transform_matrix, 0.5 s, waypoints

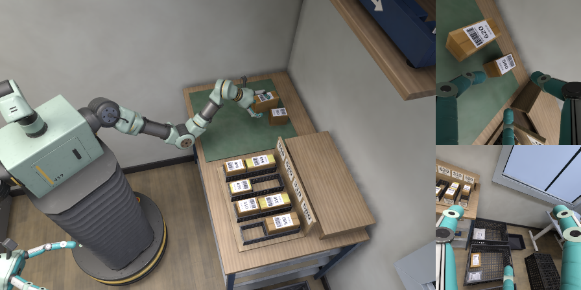R 484 -181 483, 73 58 -35, 61 -79 -5, 142, tips 0 -82 147, 71 41 147, -71 41 147. L 314 816 186, 35 67 -65, 29 58 76, 80, tips 0 48 146, 41 -24 147, -42 -24 147. Base. Camera 883 -16 1317, -40 39 -83, 70 71 -1
right matrix: 0.303 0.610 0.732 0.484 0.180 -0.791 0.585 -0.181 0.936 -0.046 -0.349 0.483; gripper: 0.142; thumb: 0.000 -0.082 0.147; index: 0.071 0.041 0.147; middle: -0.071 0.041 0.147
left matrix: -0.888 0.294 0.352 0.314 0.459 0.584 0.670 0.816 -0.008 0.757 -0.654 0.186; gripper: 0.080; thumb: 0.000 0.048 0.146; index: 0.041 -0.024 0.147; middle: -0.042 -0.024 0.147
base: 0.000 0.000 0.000

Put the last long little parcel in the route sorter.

right matrix: 0.303 0.610 0.732 0.484 0.180 -0.791 0.584 -0.180 0.936 -0.045 -0.350 0.483
left matrix: -0.906 0.266 0.329 0.259 0.423 0.574 0.701 0.949 -0.002 0.775 -0.633 0.138; thumb: 0.000 0.048 0.147; index: 0.042 -0.024 0.147; middle: -0.042 -0.025 0.147
